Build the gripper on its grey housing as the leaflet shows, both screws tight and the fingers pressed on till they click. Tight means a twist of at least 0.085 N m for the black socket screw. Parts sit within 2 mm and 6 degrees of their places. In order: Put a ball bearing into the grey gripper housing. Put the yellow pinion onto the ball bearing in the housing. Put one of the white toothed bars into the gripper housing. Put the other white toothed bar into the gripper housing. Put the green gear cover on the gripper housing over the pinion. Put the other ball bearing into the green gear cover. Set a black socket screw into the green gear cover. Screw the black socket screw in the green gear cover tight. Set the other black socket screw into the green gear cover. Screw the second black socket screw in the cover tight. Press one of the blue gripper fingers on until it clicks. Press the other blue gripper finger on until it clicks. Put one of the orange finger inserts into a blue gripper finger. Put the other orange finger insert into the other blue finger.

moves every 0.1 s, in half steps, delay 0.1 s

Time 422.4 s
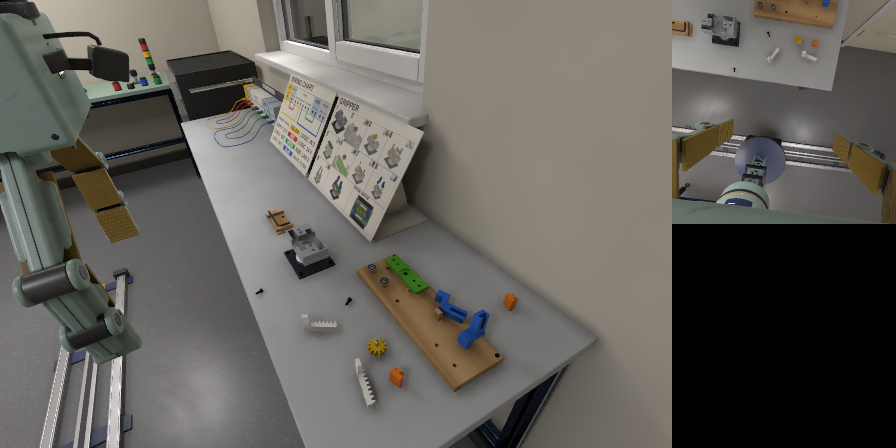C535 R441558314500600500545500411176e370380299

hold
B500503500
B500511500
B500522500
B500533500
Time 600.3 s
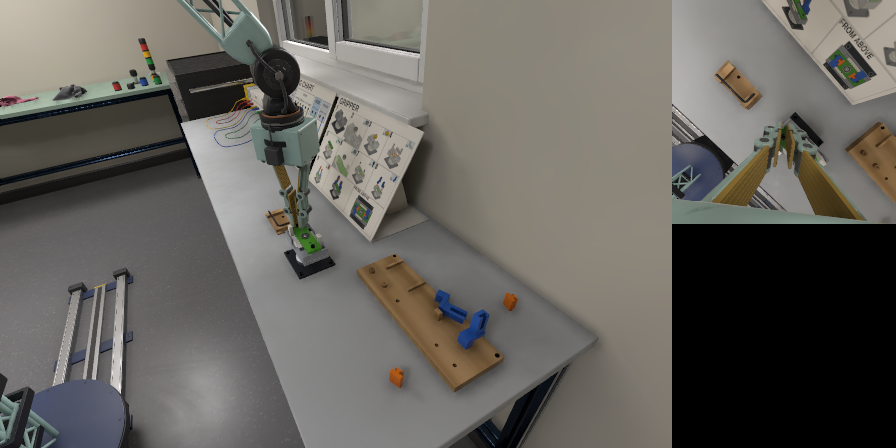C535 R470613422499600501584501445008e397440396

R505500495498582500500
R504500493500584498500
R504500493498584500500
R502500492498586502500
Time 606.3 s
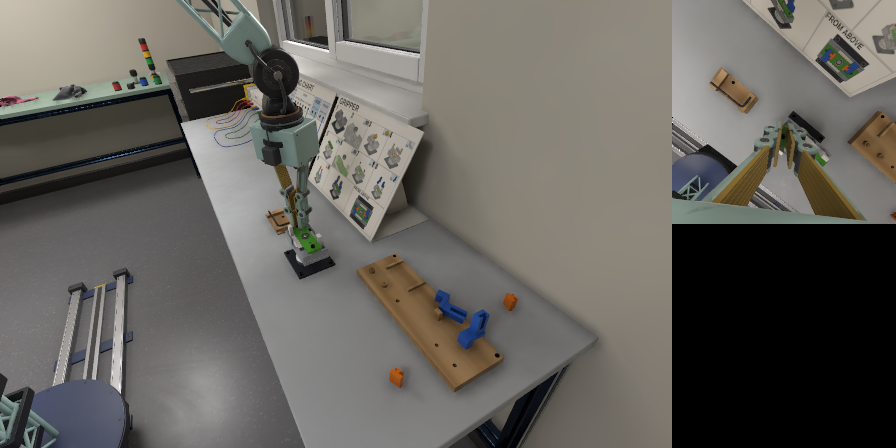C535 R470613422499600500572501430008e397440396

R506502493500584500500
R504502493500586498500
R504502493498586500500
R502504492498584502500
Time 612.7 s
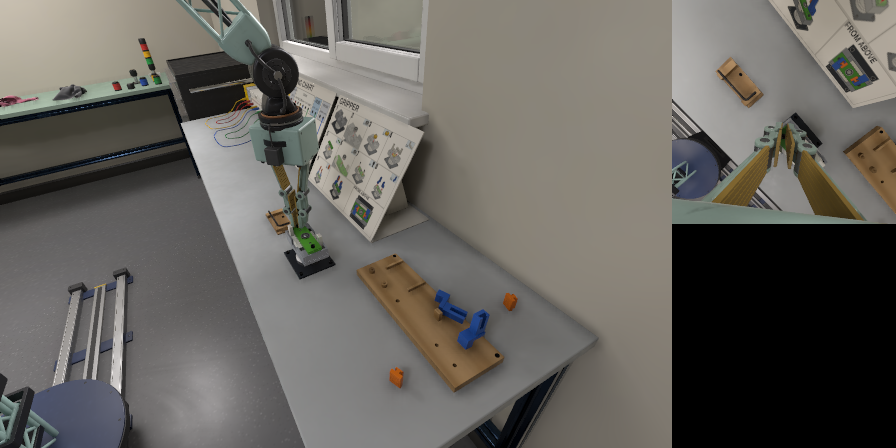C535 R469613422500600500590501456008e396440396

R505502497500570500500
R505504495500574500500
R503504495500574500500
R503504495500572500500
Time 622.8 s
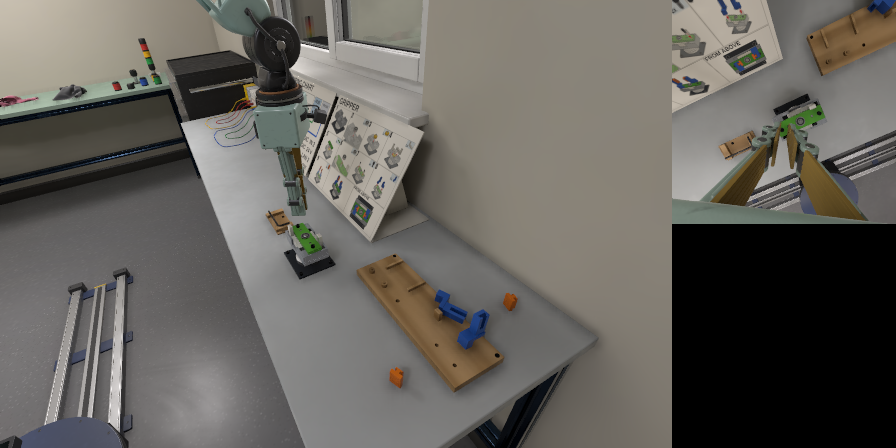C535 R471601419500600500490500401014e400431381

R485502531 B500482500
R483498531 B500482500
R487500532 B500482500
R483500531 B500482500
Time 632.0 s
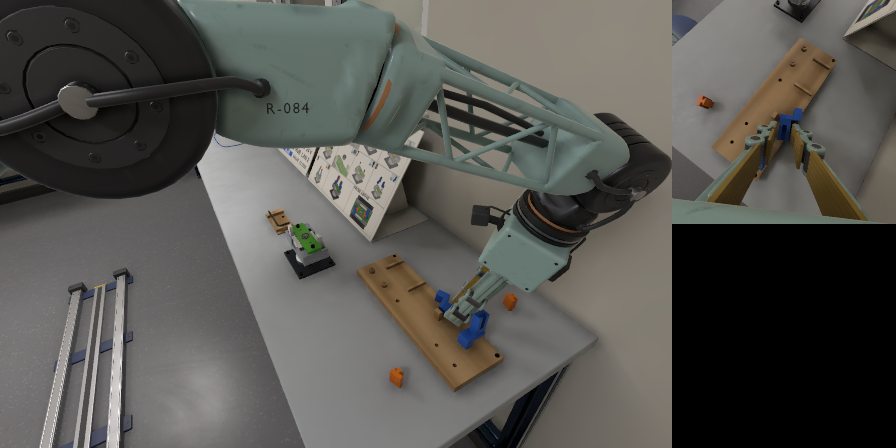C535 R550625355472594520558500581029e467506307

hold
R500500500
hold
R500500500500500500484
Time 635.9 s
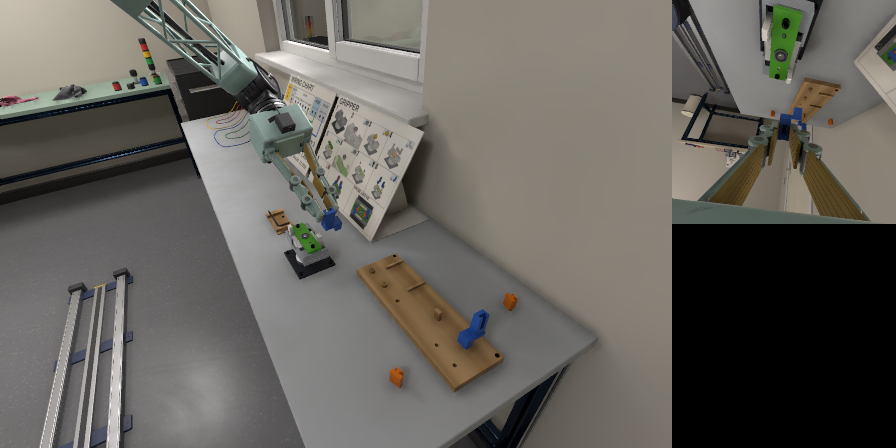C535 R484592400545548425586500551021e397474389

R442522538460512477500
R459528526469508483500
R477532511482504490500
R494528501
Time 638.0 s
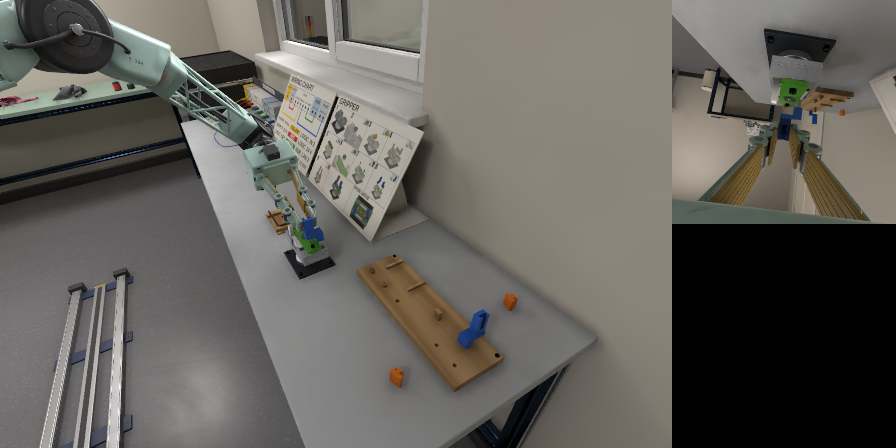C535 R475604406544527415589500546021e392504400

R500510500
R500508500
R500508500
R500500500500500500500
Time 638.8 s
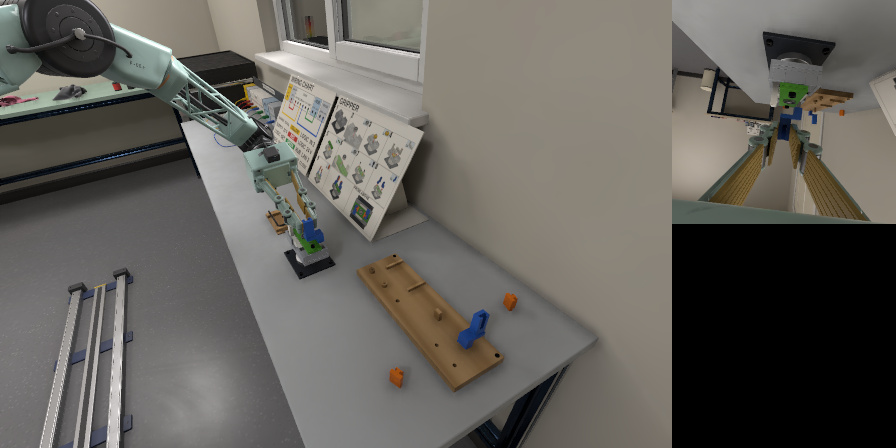C535 R475604406545527415589500546021e392505400

hold
R500502500
R500504500
R500508500
R500510500
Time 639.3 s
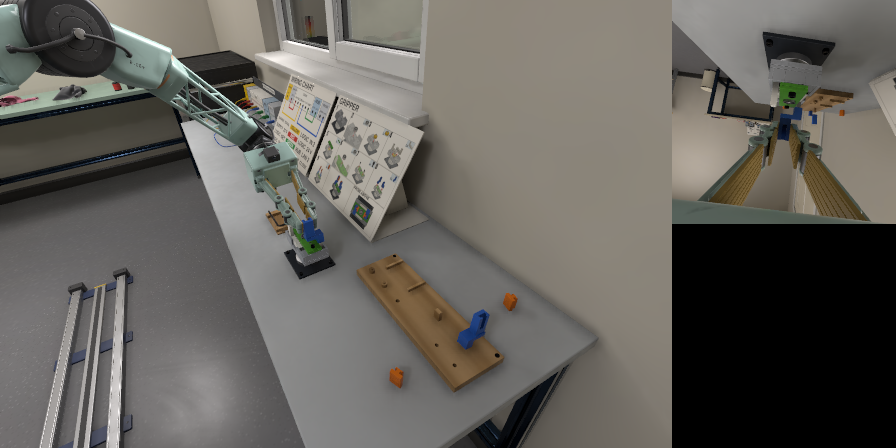C535 R475604406545526415589499546021e392506400

R500512500
R500514500
hold
hold
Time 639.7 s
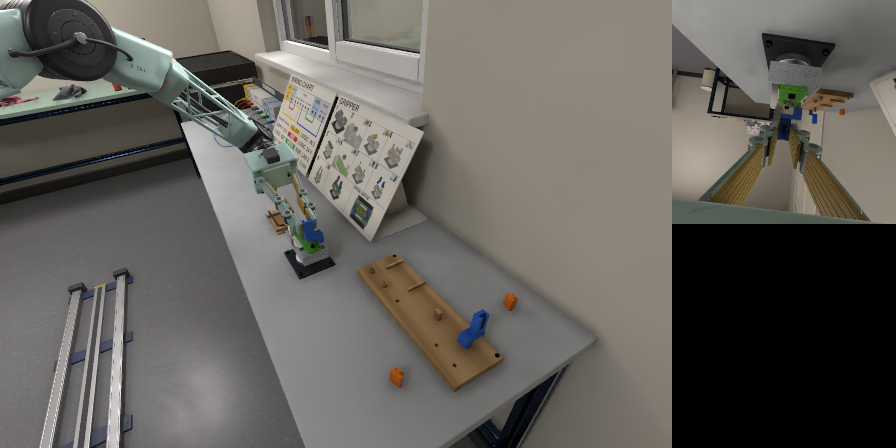C535 R475605406545526414589499546021e392507401

hold
R502506500
R502502500
R500498500
R500494500
R500494500
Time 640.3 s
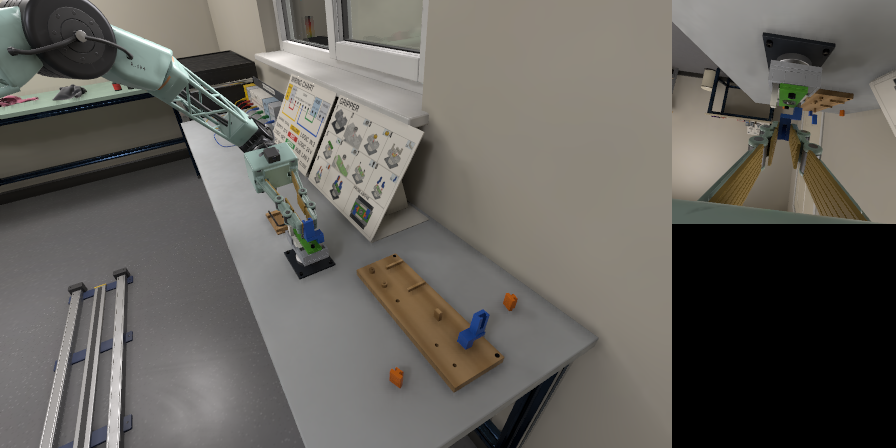C535 R475605406545527415589500546021e392505400

hold
hold
R500500500500500500500
hold
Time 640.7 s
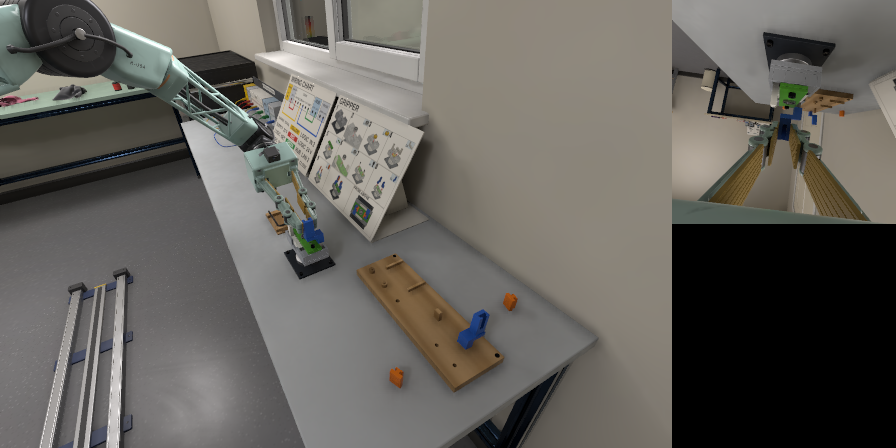C535 R475604406545527415589500546021e392505400

hold
hold
R500500500500500500510
R500500500500500500508
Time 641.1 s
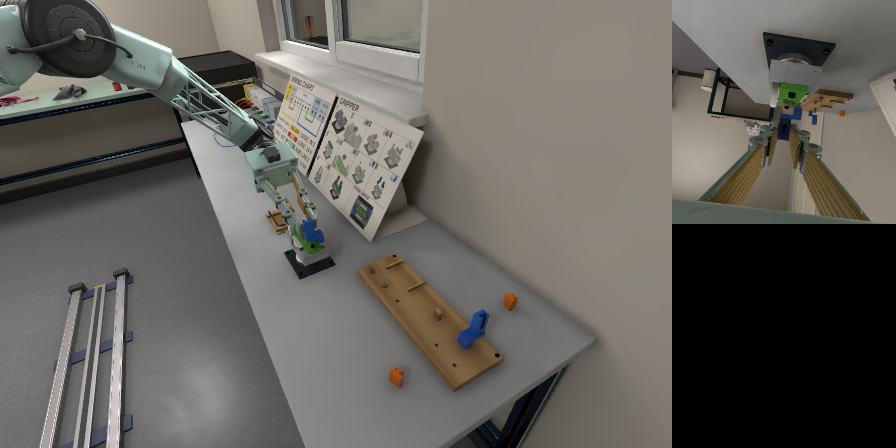C535 R475604406544527415589500546021e392505400

hold
hold
R500496500
R500488500
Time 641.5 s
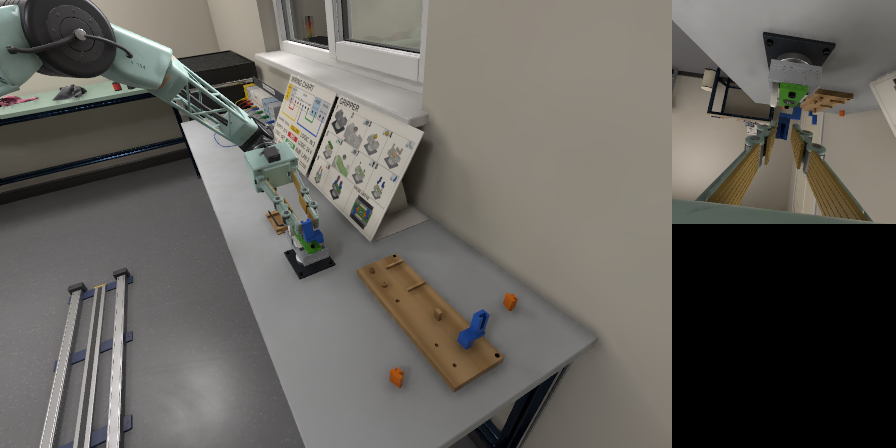C535 R475604406545527415589500546029e392505400

R500476500502500500500
R500464498
R503458495507500504507
R512464490522502511500
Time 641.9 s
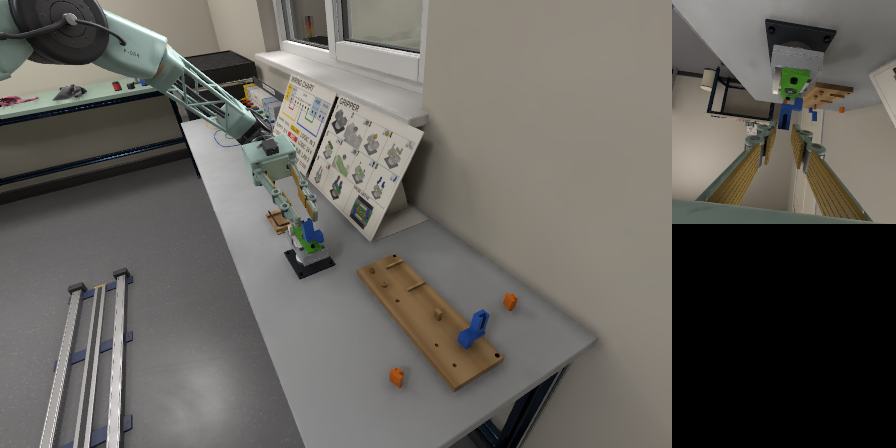C535 R475598406545529415588500547030e392497399

R522472482536502520500
R530482476545502526500
R530488474549502527500
R533492472553502528500
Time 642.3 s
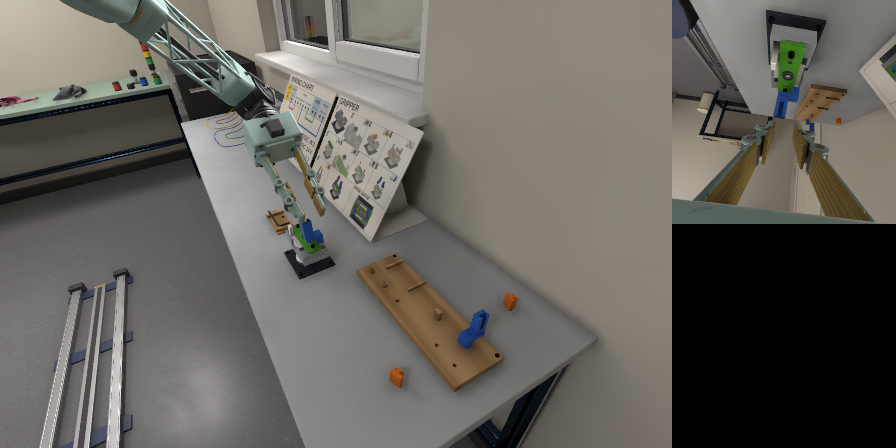C535 R481594401537560430589500546037e397470387

R533492470559502531500
R536492467562502534500
R539492463566502535500
R541494464566500535500
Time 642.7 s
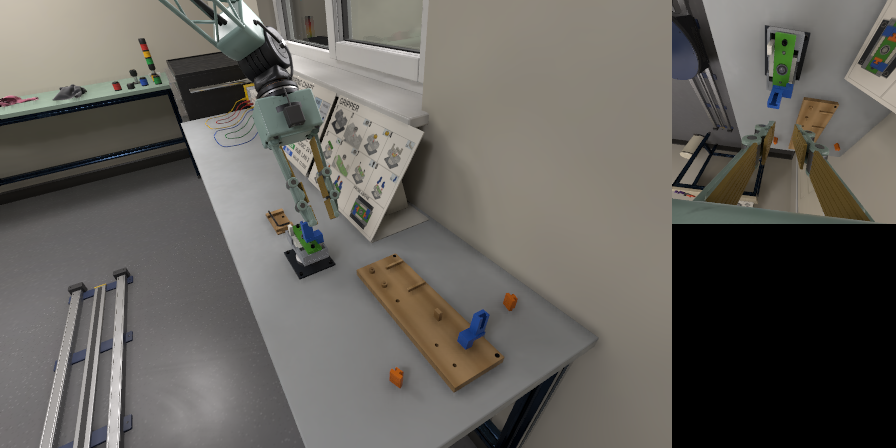C535 R488593395523587456589500546036e407444364

R541496464562500534500
R543498464557502531500
R555502455546502524500
R569502446535500518500
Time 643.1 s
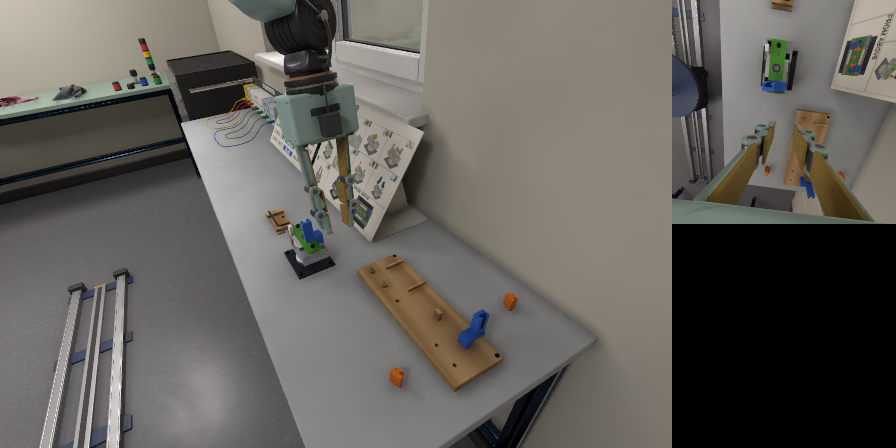C535 R497592386505599491589500546037e420433340

R579508440522500511500
R586512433
R590512434503502503500
R590512434
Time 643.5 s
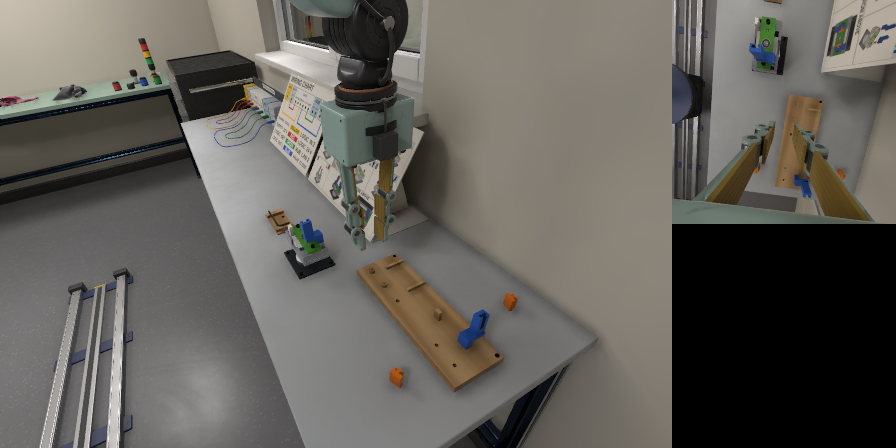C535 R515594373499600500589501546037e432439327

R588512433
R589510432
R591512432499502496500
R588512433
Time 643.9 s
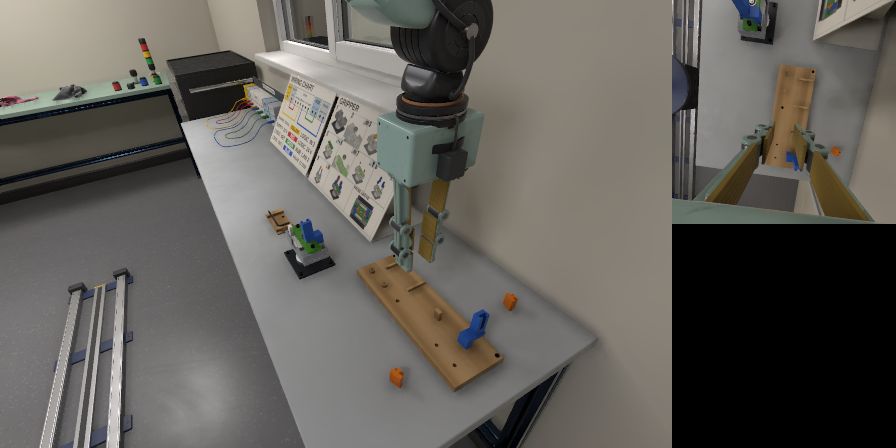C535 R536596357498600500589502545037e443449318

R586510435
R586512437
R570516450496500501500
R550522466493502503500
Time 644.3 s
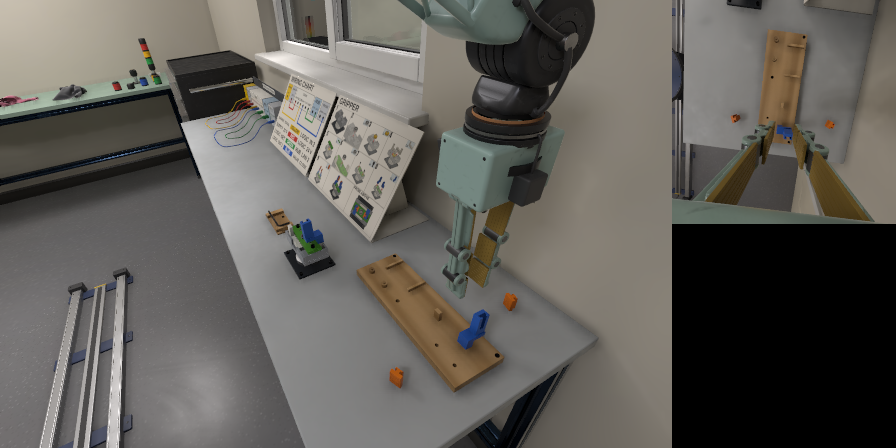C535 R551598346497600500589503545037e453462311

R526530483493502503500
R508534493
R500526502
R500516502
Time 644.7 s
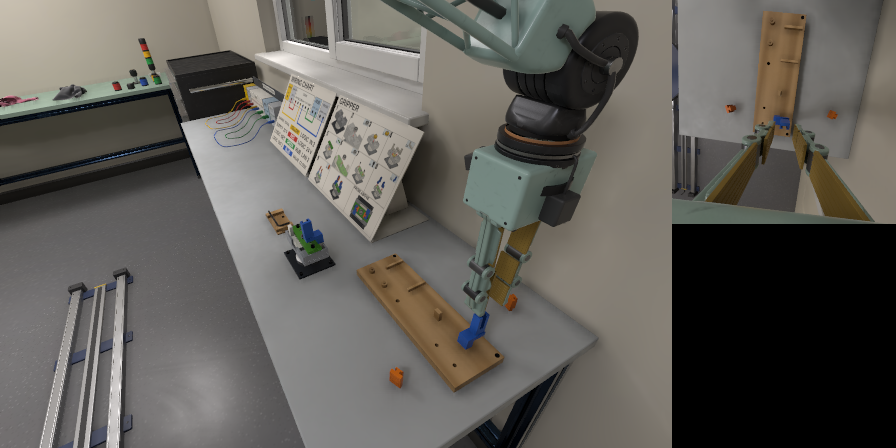C535 R554604343495600497590506544036e457471311

hold
hold
hold
hold
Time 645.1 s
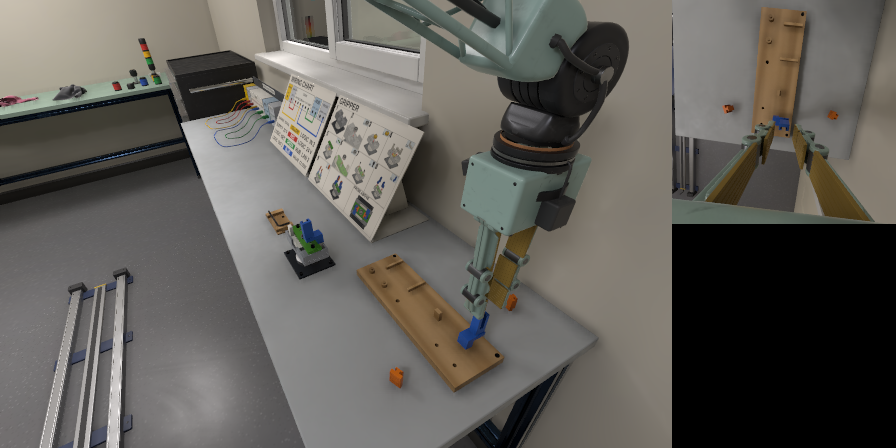C535 R554605343496600497590505544037e457471311

hold
R498508500500498500492
R498516500
R498526502
R498532502
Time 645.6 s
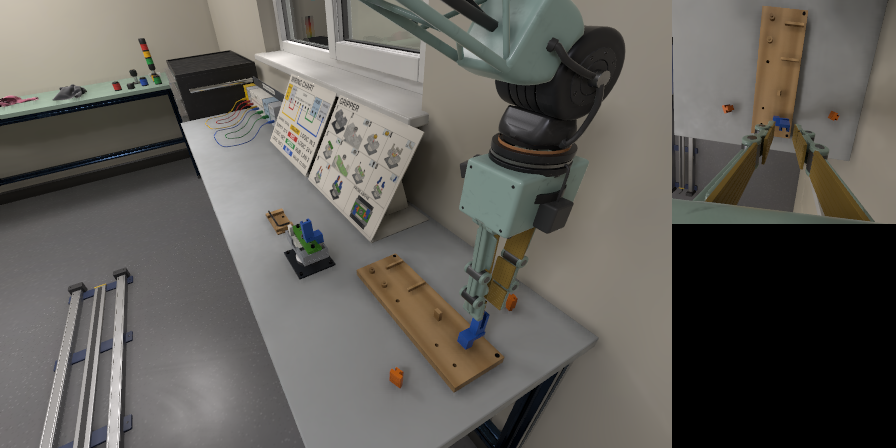C535 R554607343496600497589505544032e457472311

R498530500
R500524498
R500514500
R500510500
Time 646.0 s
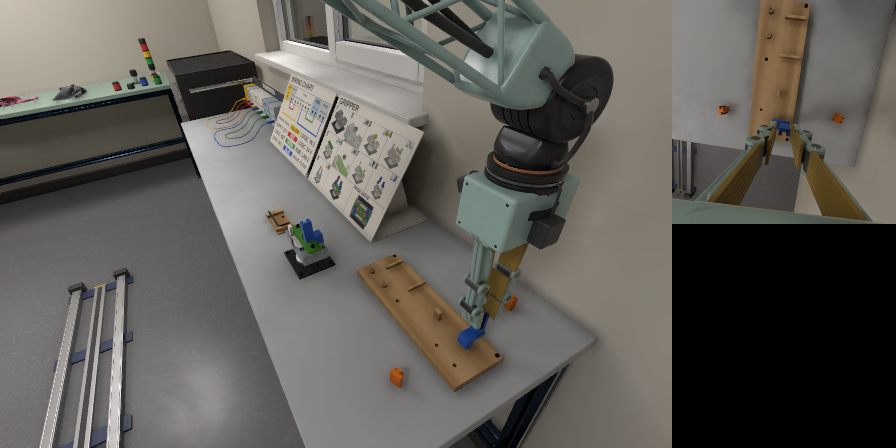C535 R554613343496600497589505544028e458475311

hold
hold
hold
R500500500500500500484
hold
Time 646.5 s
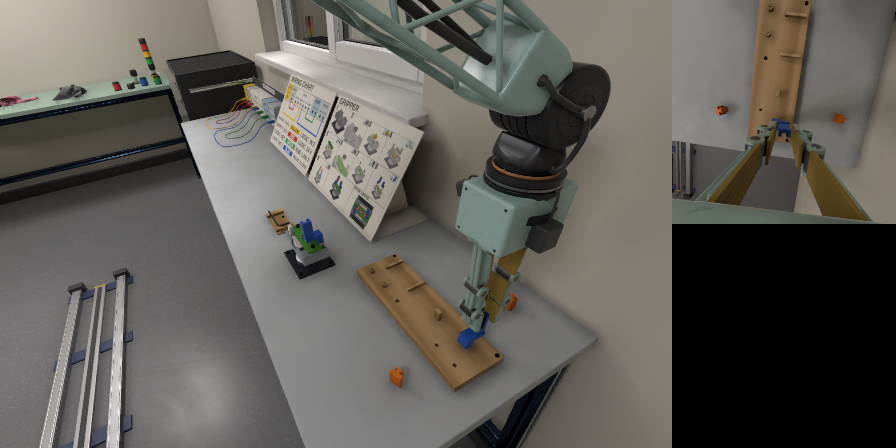C535 R554613343496600497589505544028e458475311

hold
hold
hold
hold
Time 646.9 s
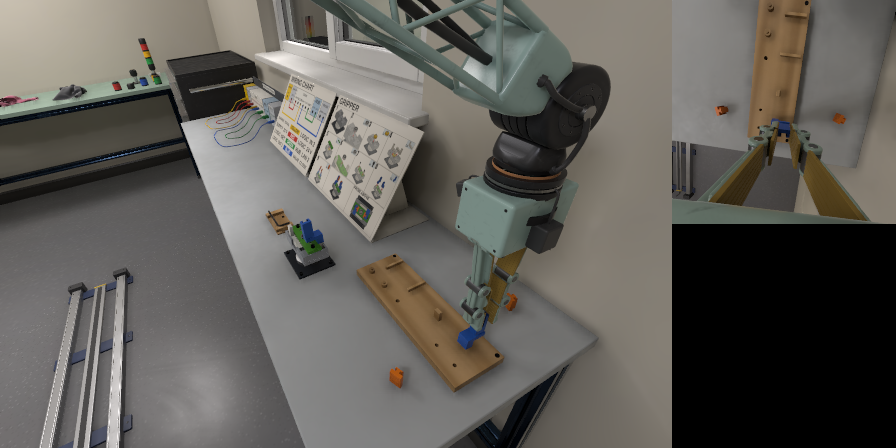C535 R554613343496600497589505544021e458475311

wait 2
R500492500
R500484500
R500466500
R500450500
R500424500
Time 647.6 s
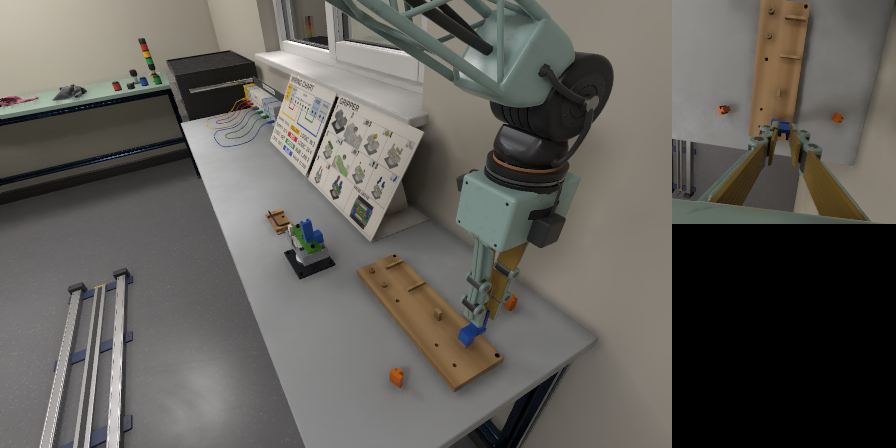C535 R554609343496600497589505544021e457471311

R500404500
R498398502
R492404507
R477426522
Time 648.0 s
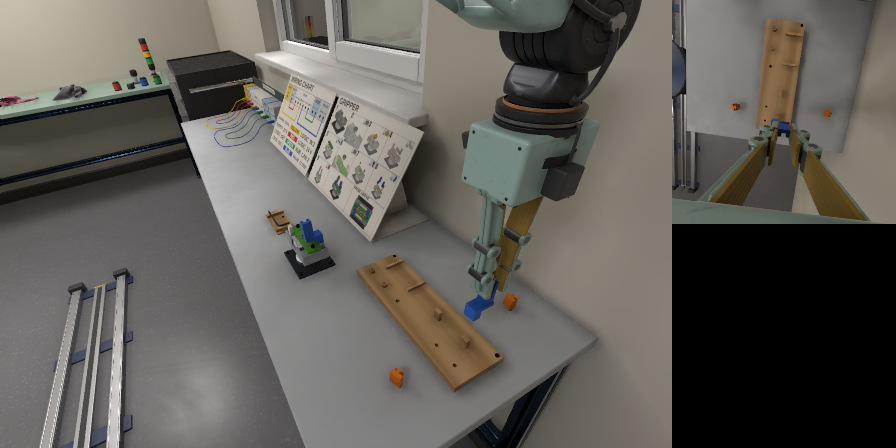C535 R553589344497600497589504544021e452459310

R455450539500500502500
R435478555
R424494565500500500500
R419500570
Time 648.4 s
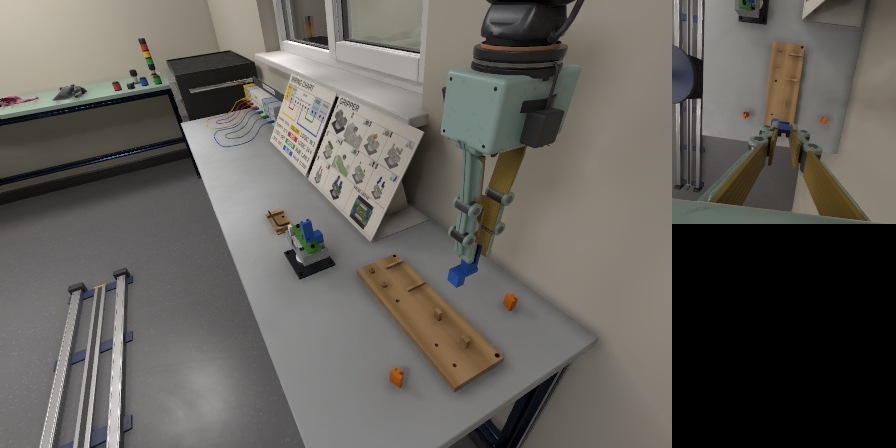C535 R543580353497600497589504544021e444447315

R417498572
R417498570502498502500
R417498570
R419498570502500500500
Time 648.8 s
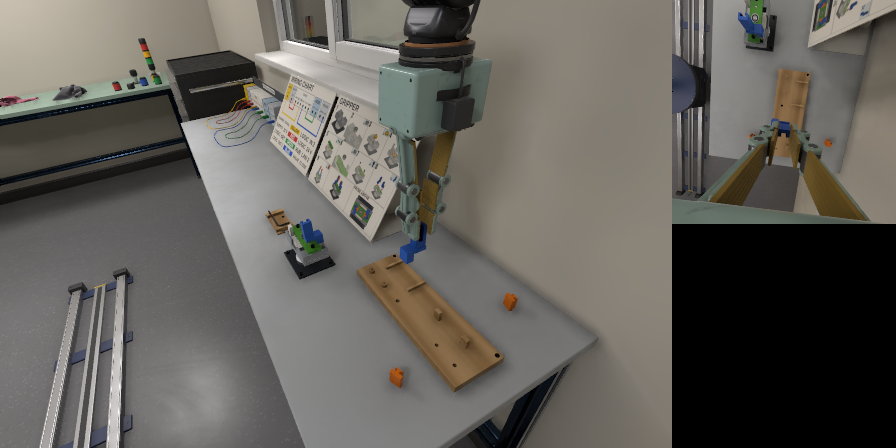C535 R525580368498600497589503545021e433438324

R419498570
R417500570
R417500572
R417500572503498503500
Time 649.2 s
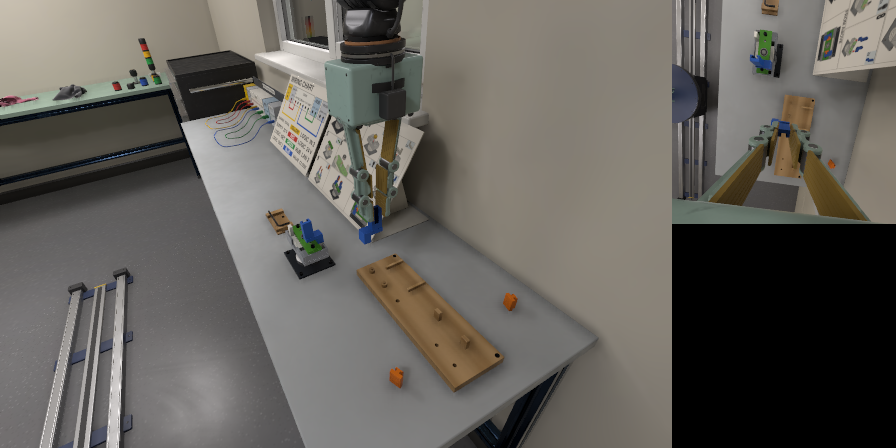C535 R508580383499600498589502545021e423432333

R419498570
R419498568502500500500
R419498570502500500500
R419500570
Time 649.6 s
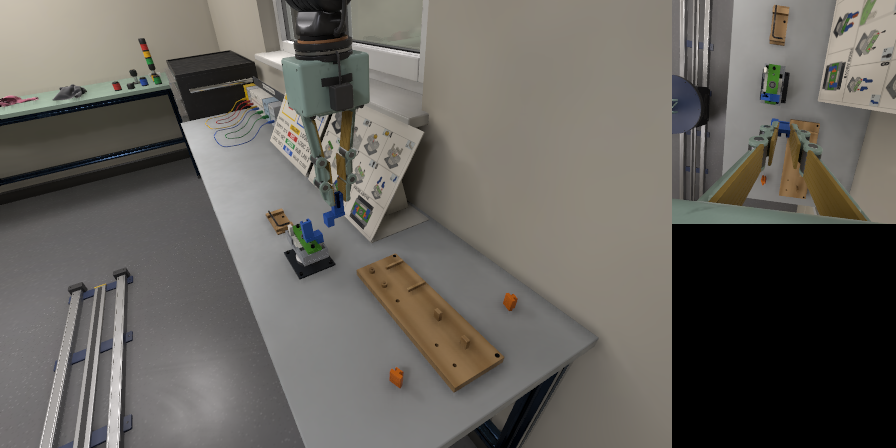C535 R491580398500600499589500545021e413427341

R419500570
R422504567502500500500
R432512559
R452534541
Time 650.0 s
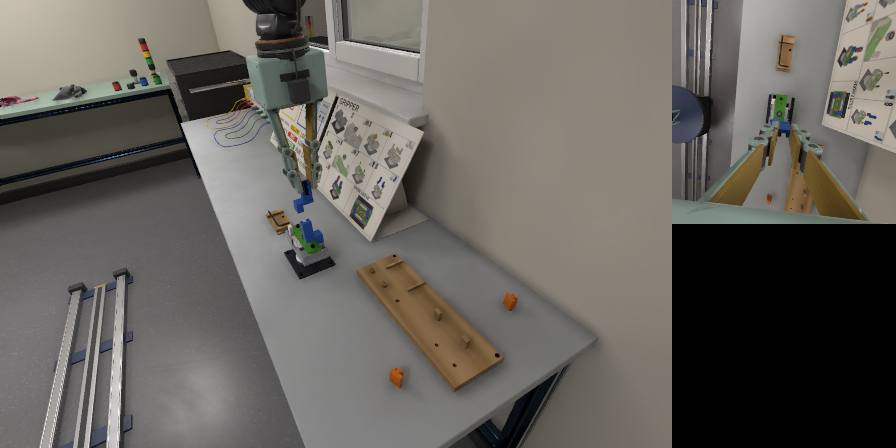C535 R474581413501600499589500545021e404425349

R475554521
R492558508
R498544502
R500528498
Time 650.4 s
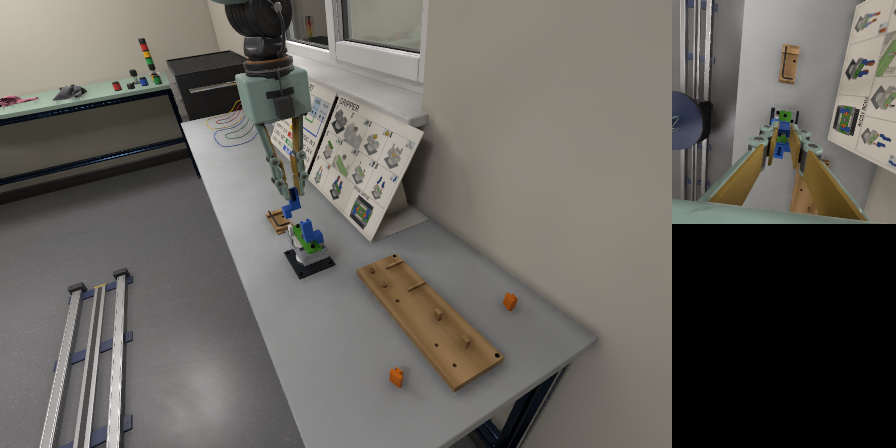C535 R469591417500600499589500545021e405431354

R500514498
hold
R500500500
hold
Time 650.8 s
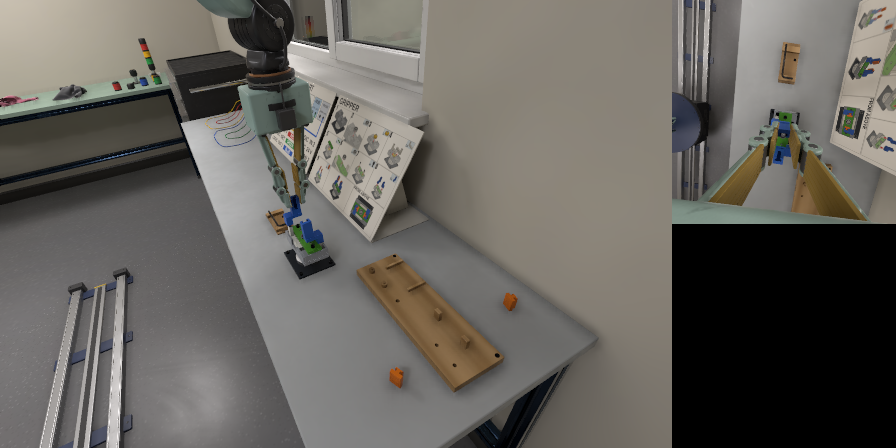C535 R469594417500600500589500546021e406431354

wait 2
R502502500
R502504500
R502506502500500502500
R502508502
R502510500
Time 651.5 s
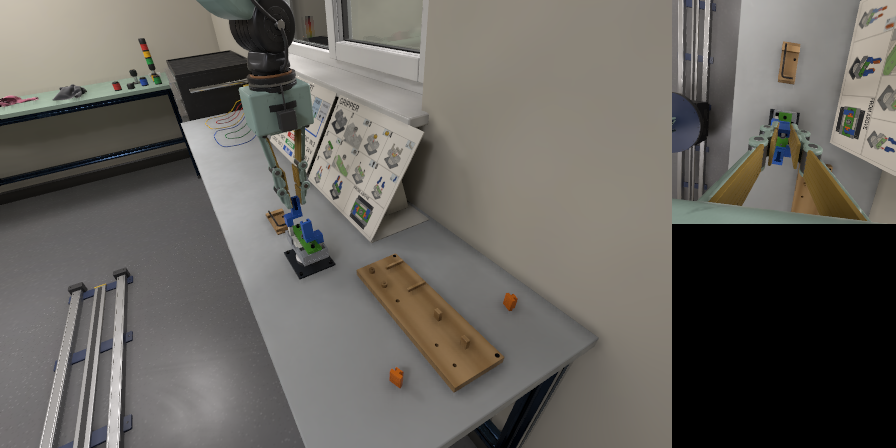C535 R469594417500600500589501546021e407433355

R500512500
R500510500
R500510500
R500510500
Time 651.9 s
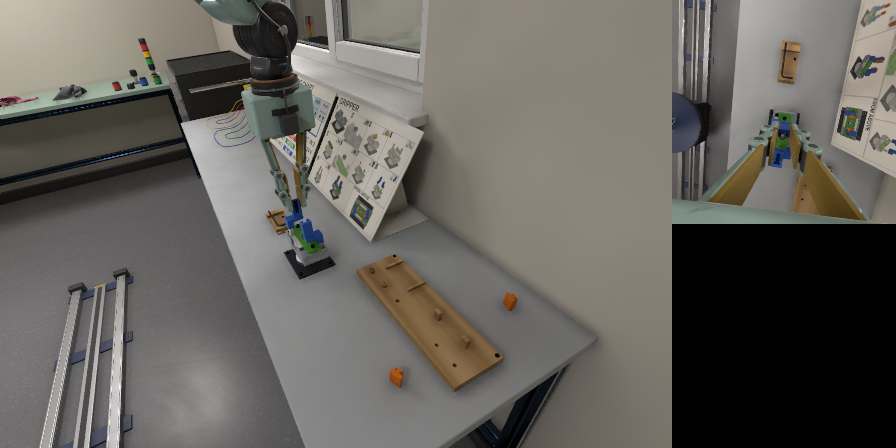C535 R470597417499600500589501546021e407434355

R500510500
R500510500
R500510500
R500508500
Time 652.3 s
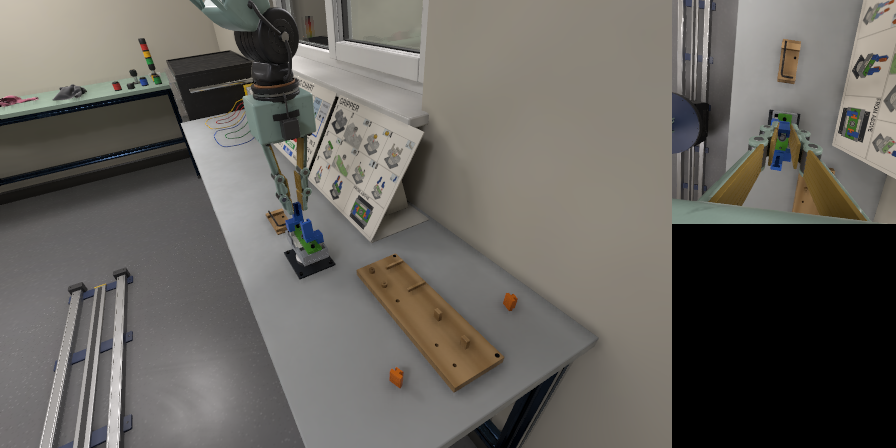C535 R470599417499600500589501546021e408436356

R500506500
R500506500
hold
hold
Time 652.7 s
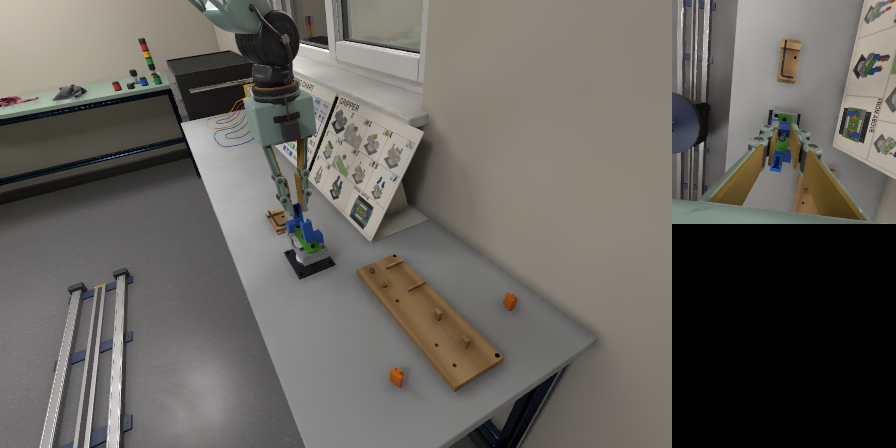C535 R470600417499600499589501546021e408436356

R500510500
R500512500
R500514500
R498516498
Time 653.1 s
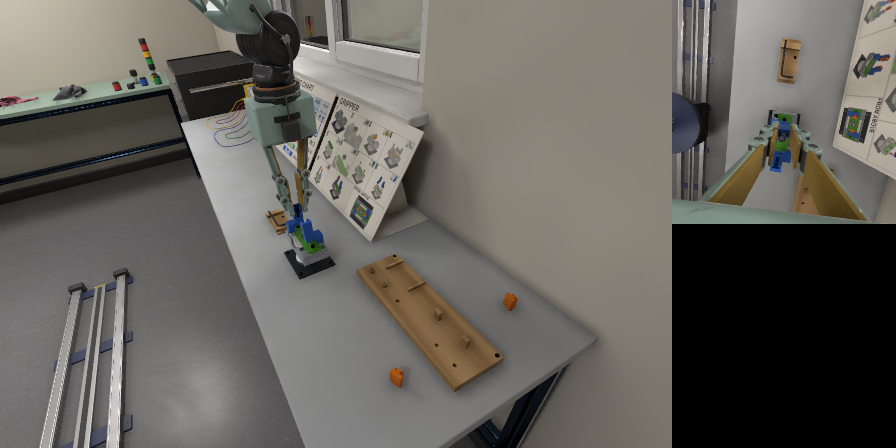C535 R470600417499600499589501545021e408436356

R498516498
R498516498
hold
hold
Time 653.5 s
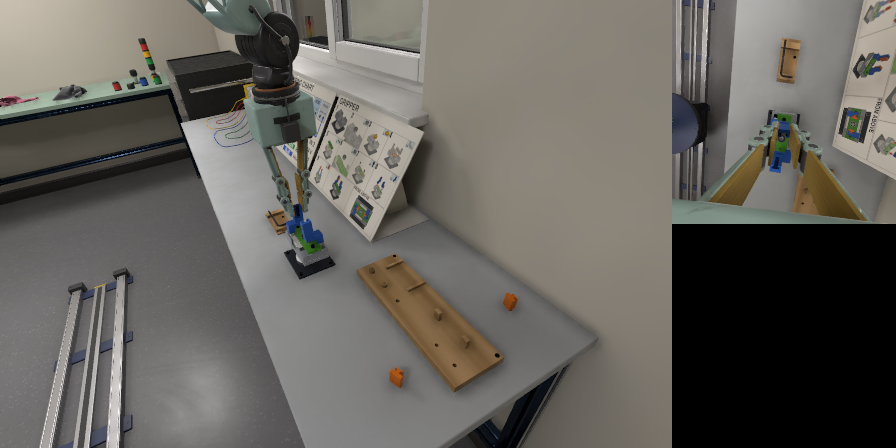C535 R470600417499600499589501546021e408436356

R497510497
R497504497
R498502498
R500498500500500502500
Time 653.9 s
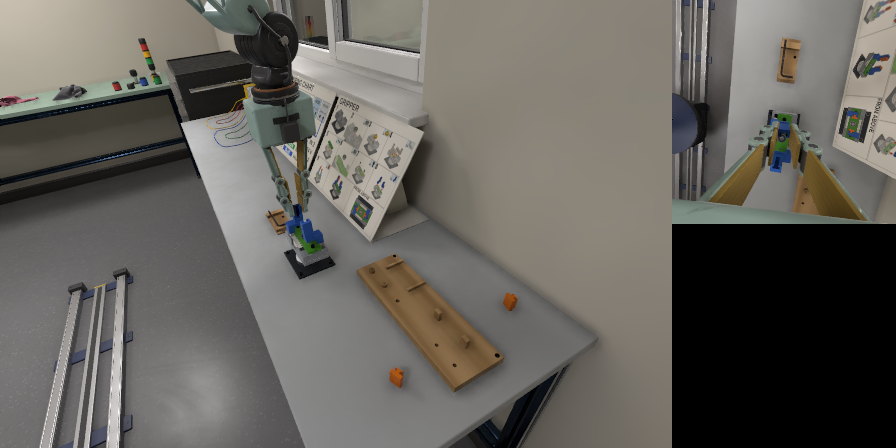C535 R470600417500600500589500546021e408436356

hold
hold
R498498500500500500510
R498498500500500502509
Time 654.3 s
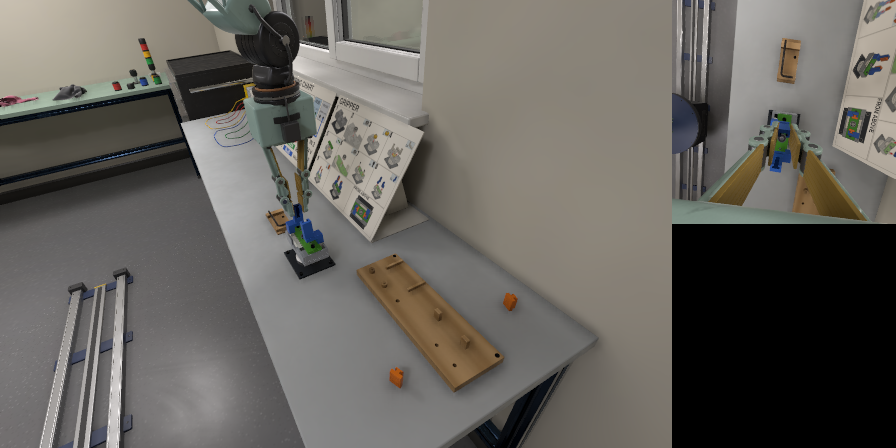C535 R470600417500600500589500546021e408436356

hold
hold
hold
R500494500
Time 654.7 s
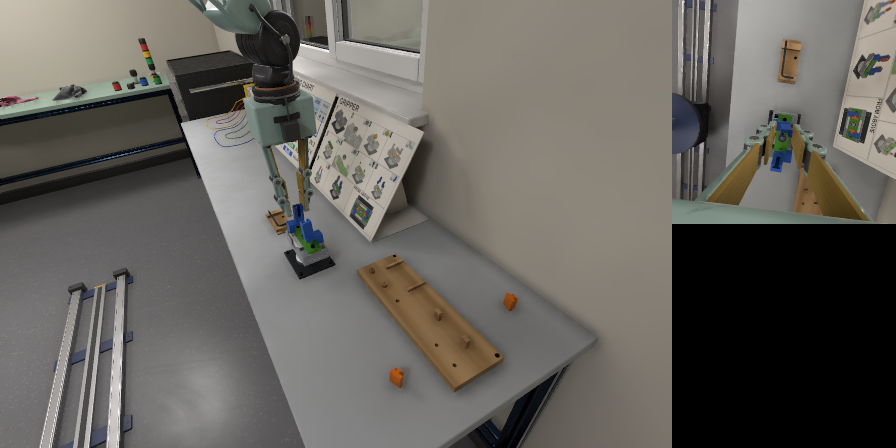C535 R469599417499600500589501546031e408436356

R500484500
R500468500
R502456498500504500509
R506454489500514500500
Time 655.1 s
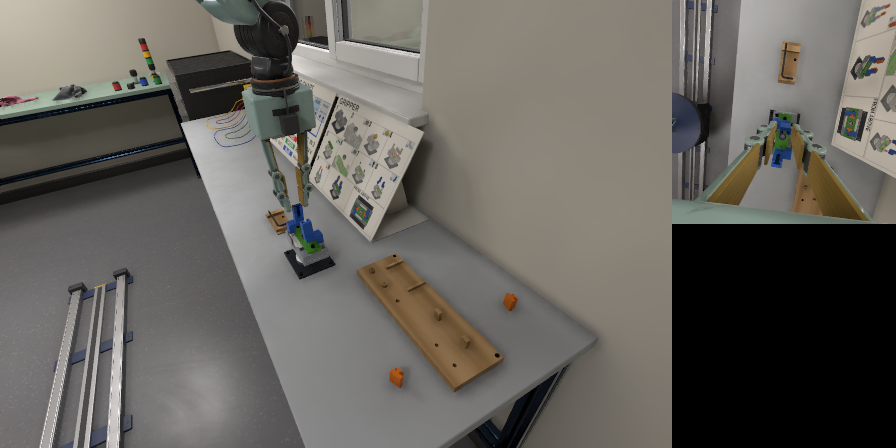C535 R470593417499600500589501545030e407432354

R511460478500528500500
R516476465500546500500
R520490455500560500500
R526500448498568502500
